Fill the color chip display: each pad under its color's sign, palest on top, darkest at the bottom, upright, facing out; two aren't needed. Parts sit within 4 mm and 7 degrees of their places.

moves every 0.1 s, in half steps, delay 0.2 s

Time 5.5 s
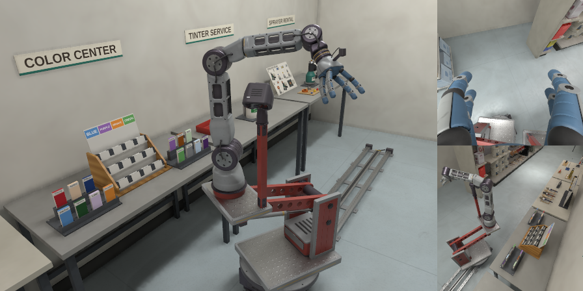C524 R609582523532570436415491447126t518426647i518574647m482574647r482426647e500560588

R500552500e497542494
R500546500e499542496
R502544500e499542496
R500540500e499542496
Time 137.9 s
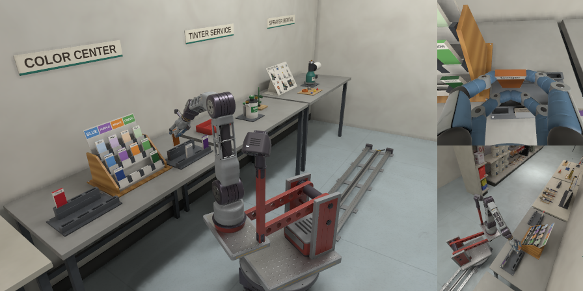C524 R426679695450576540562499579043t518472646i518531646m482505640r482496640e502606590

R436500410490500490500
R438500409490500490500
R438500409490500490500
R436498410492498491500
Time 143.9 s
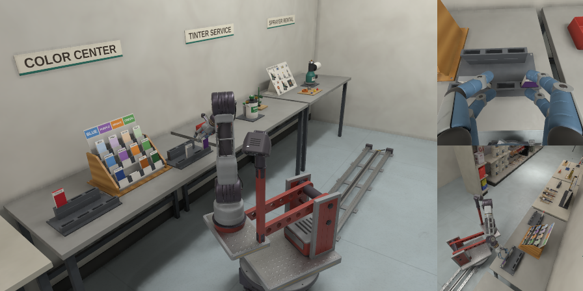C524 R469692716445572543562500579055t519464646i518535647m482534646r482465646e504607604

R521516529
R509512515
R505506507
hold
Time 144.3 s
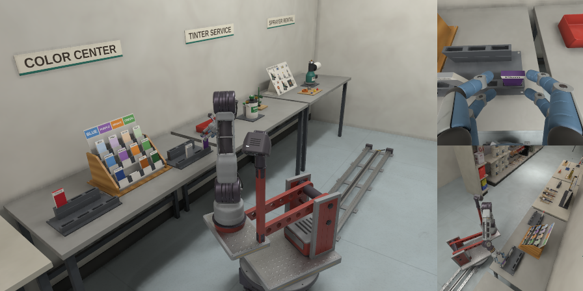C524 R475695723445572543561500579055t519464646i518535647m482534646r482466646e505608611

hold
hold
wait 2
R496512503
R493522505
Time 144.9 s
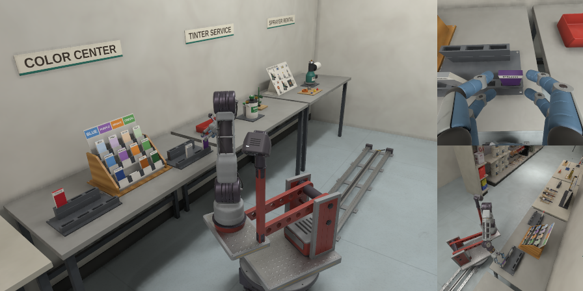C524 R475695723445572543562500579055t519464646i518535647m482534646r482465646e505608611

R491528508
R491526508
R493520505
R494514503
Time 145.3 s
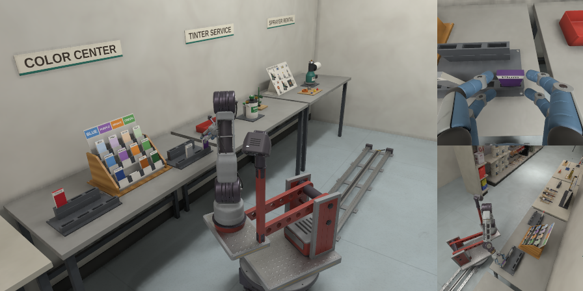C524 R474700725445572543562500579055t519464646i518535647m482534646r482465646e505609614

hold
hold
R500500500
hold
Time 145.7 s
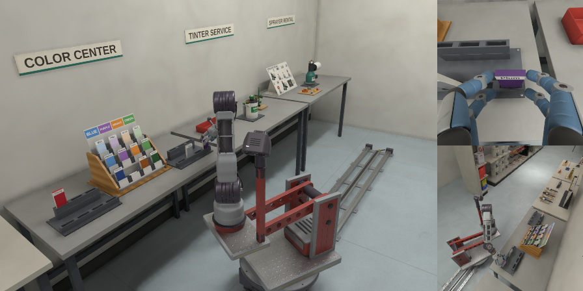C524 R473702725445572543562500579055t519464646i518535647m482534646r482466646e505610616

Rt500501500i500498500m500499500r500501500
R500500500500500498500t500505500i500495500m500495500r500505500
Rt500508500i500491500m500492500r500508500
Rt500510500i500489500m500489500r500510500
Rt500499500i500500499m500488500r500511500
R500500500498500498500t500506499i500490498m500494499r500506499
Rt500519494i500472490m500480492r500521492
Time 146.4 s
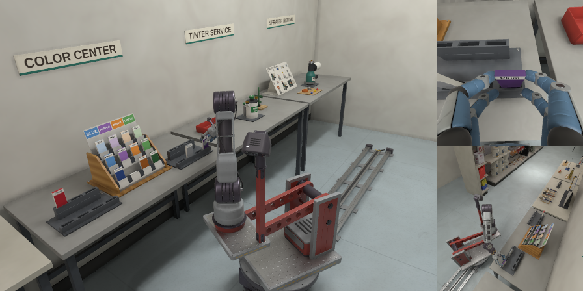C524 R473702725446572543562499579046t519470647i518532648m482525646r482474646e505610616

Rt500531488i500457481m500467482r500533482
R500496500t500534485i500453476m500467480r500533480
R500478500t500536484i500451475m500478487r500522487
R498458500t500536485r500521489
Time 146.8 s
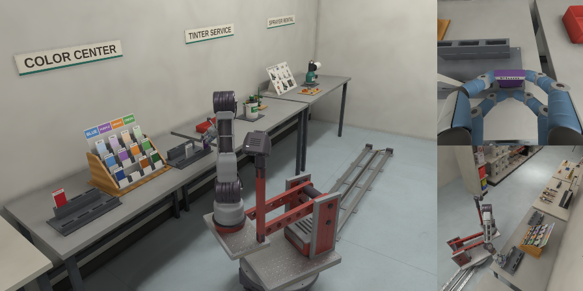C524 R473702725446573542562500579043t519471646i518530646m482505639r482494638e505610616

R478442500t500535485
R453440496
R431450475500500498500
R420466449498500498500
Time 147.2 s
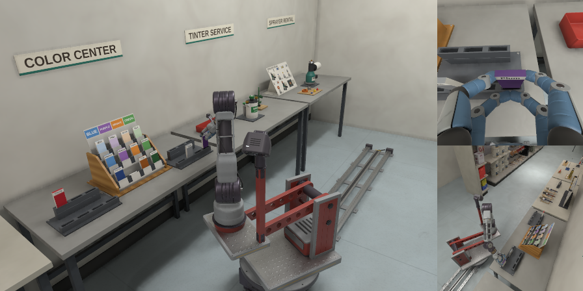C524 R471695725446573542562500579043t519472646i518530646m482505639r482495639e504609613

R419478429498500498500
R421486420497500496500
R423490418497500494500
R425492418495500495500
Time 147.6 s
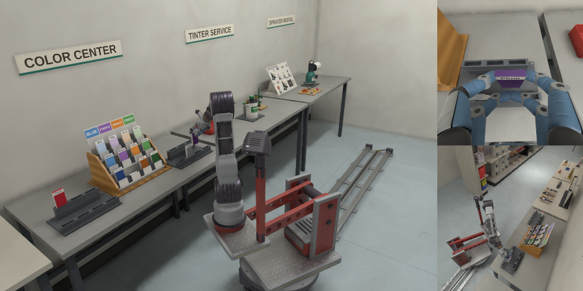C524 R453686714448574542562500579043t519472646i518530646m482505639r482495639e502606598

R427492415495498495500
R427492415493498495500
R425492418493500493500
R425492418493500493500
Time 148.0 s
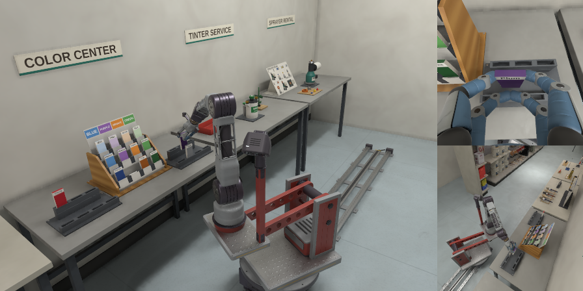C524 R437684695451578539562499579043t519472646i518530646m482505639r482495639e504605588

R425492416495500493500
R427492415495500493500
R425492418493500495500
R425492418493500495500
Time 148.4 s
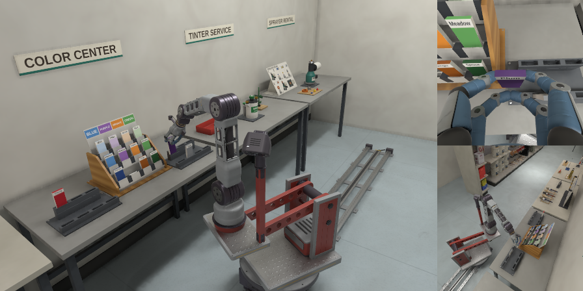C524 R422683680455582536562499579043t519472646i518530646m482505639r482495639e506605584

R425492418493500495500
R425492418493500495500
R425492418495500495500
R425494418495498495500
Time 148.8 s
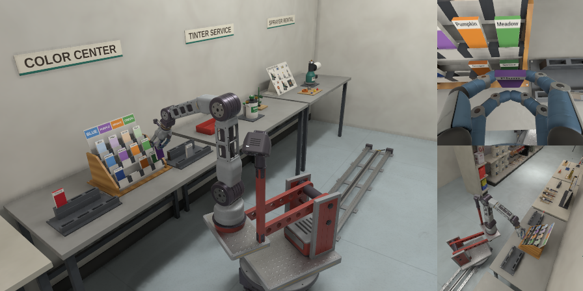C524 R406681661459585533562499579043t519472646i518530646m482505639r482495639e506605585

R422498422495498497500
R417506431496500499500
R419516453498500498500
R426528480
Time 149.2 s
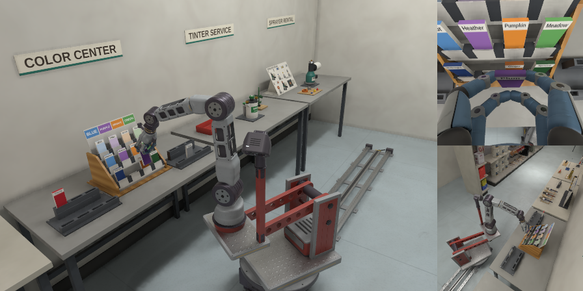C524 R390680644462588530561499579043t519472646i518530646m482505639r482495639e499606589

R445530501
R465524510
R483512509
R493506505
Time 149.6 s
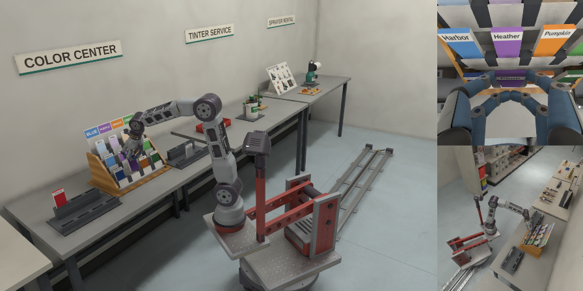C524 R374686638463588529561500579043t519472646i518530646m482505639r482495639e484608593

hold
hold
hold
hold
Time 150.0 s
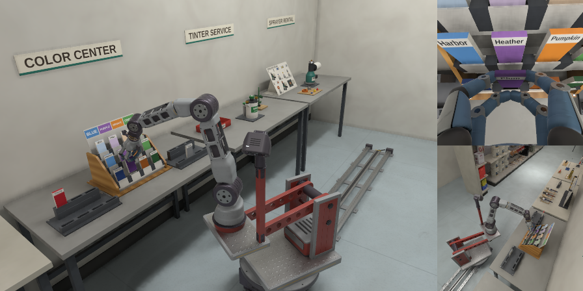C524 R372687639463588529561500579043t519472646i518530646m482505639r482495639e483608593

hold
R502506498498498500500
R504512497498496498500
R506518497498496498500
R507524495
R507530495
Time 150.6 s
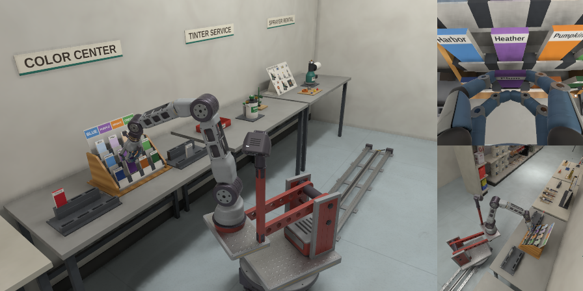C524 R373690639463589527560501580043t519472646i518530646m482505639r482495639e483608593

R507532495
R505530495
R505524495
R504516497
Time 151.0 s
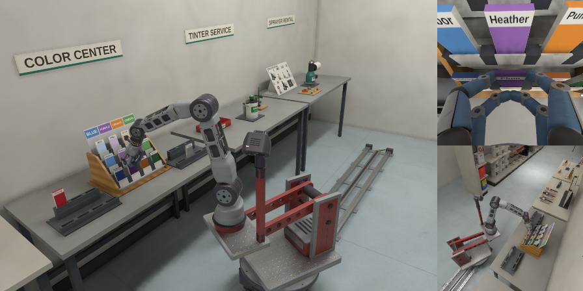C524 R374695638463589527560501580043t519472646i518530646m482505639r482495639e483608593

R502510498
hold
hold
hold
